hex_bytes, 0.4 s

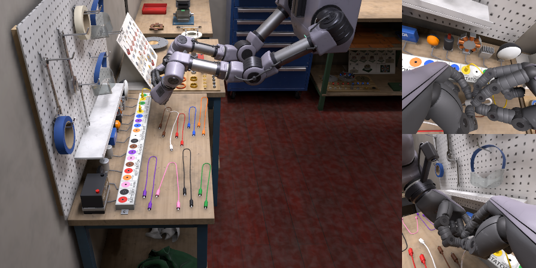R -162 858 1622, 15 69 -71, -83 -31 -47, 1, tips 15 38 124, 21 51 124, 5 58 126, -12 41 59, -27 38 54. L -160 883 1613, 19 63 76, 84 -50 21, 3, tips 15 -32 109, 22 -56 110, 5 -45 63, -12 -43 56, -28 -40 51. Base. Camera 1000, 0 56 83, 100 0 0

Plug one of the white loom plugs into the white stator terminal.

800800800800800800FFF7FC8127FA7FF7F27FF8007E77EF7FE8147E17FF80F7E377D7D67358157DC7F9E348038528038087AD7FF8008078287FF80D8207FF80781A800800800
